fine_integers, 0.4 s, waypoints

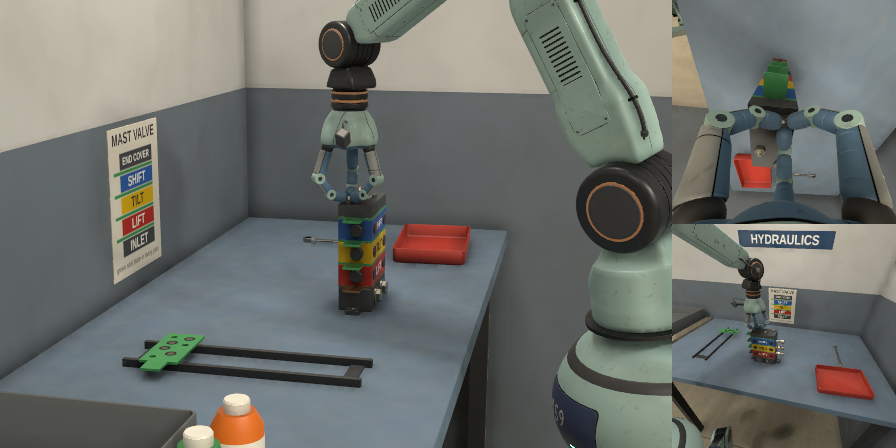R 278 -358 181, 0 0 -100, 68 -73 0, 7, tips 0 -11 132, 10 7 132, -10 6 133. Base. Camera 583 1232 505, -17 -96 -22, -98 17 0
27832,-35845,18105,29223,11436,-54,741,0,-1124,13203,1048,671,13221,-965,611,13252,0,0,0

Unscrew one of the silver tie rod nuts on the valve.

27866,-35742,17999,21502,22836,-10,0,0,76,12403,-552,-430,11719,635,-489,11751,-8,11,1
